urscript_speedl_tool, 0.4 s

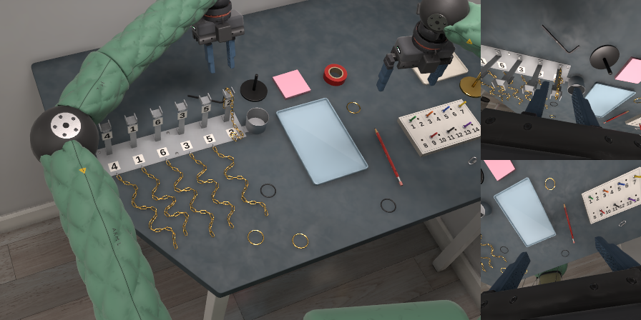R 459 964 853, 0 100 0, 98 0 21, 110. L 65 1085 973, 15 92 -36, 92 0 40, 40. Camera 1228, 9 84 54, 99 -10 0

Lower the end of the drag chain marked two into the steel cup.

speedl(in_tool([0.000, 0.001, 0.001, 0.00, 0.00, 0.00]), a=5) # right
rq_move(0) # right
speedl(in_tool([-0.002, 0.000, 0.037, 0.00, 0.00, 0.00]), a=5) # left
rq_move(163) # left
